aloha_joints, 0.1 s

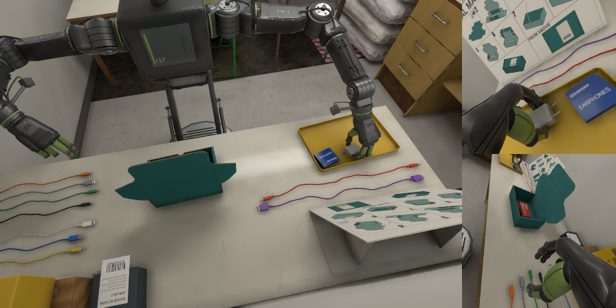R joints 134 90 -123 108 -66 70 144, 389 -373 171, 0 0 -100, 60 80 -1, 49, tips 15 15 125, 24 79 125, 6 79 126, -10 40 66, -22 39 59. L joints 85 80 -102 74 87 -37 11, 495 593 23, 0 0 -100, -97 -24 0, 33, tips 15 -22 124, 24 -70 125, 7 -70 125, -10 -40 60, -21 -40 54. Torso joints 352. Base. Camera 870 105 755, -52 5 -85, 17 98 -5
[1.486, 1.402, -1.776, 1.290, 1.521, -0.649, 0.192, 0.34, 0.015, -0.022, 0.124, 0.024, -0.070, 0.125, 0.007, -0.070, 0.125, -0.010, -0.040, 0.060, -0.021, -0.040, 0.054, 2.335, 1.576, -2.141, 1.891, -1.145, 1.228, 2.509, 0.52, 0.015, 0.015, 0.125, 0.024, 0.079, 0.125, 0.006, 0.079, 0.126, -0.010, 0.040, 0.066, -0.022, 0.039, 0.059, 0.352, 0.000, 0.000, 0.000]

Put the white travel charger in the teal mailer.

[1.494, 1.405, -1.769, 1.292, 1.520, -0.664, 0.189, 0.19, 0.017, -0.039, 0.120, 0.023, -0.061, 0.123, 0.006, -0.063, 0.123, -0.010, -0.041, 0.058, -0.021, -0.041, 0.052, 2.335, 1.576, -2.141, 1.891, -1.145, 1.228, 2.509, 0.52, 0.015, 0.014, 0.124, 0.024, 0.079, 0.125, 0.006, 0.080, 0.126, -0.010, 0.040, 0.066, -0.021, 0.039, 0.060, 0.352, 0.000, 0.000, 0.000]
